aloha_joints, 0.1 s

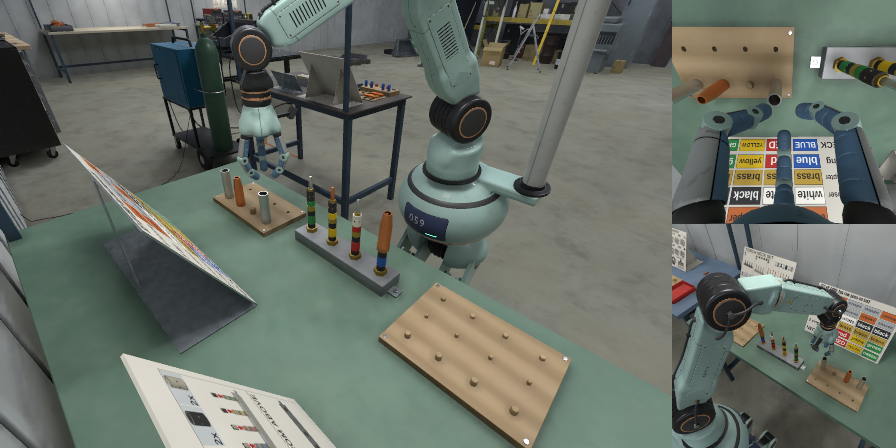R joints 26 19 93 5 59 -89, 447 -212 164, 0 1 -100, 49 87 1, 33, tips 0 -25 146, 21 12 147, -21 12 147. Torso joints 251. Base. Camera 833 404 496, -59 -58 -56, -71 70 2
[0.447, 0.337, 1.627, 0.087, 1.036, -1.546, 0.23, 0.000, -0.025, 0.146, 0.021, 0.012, 0.147, -0.021, 0.012, 0.147, 0.251, 0.000, 0.000, 0.000]

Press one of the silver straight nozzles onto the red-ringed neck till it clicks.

[0.464, 0.392, 1.641, 0.087, 0.961, -1.567, 0.23, 0.000, -0.024, 0.146, 0.021, 0.012, 0.147, -0.021, 0.012, 0.146, 0.251, 0.000, 0.000, 0.000]
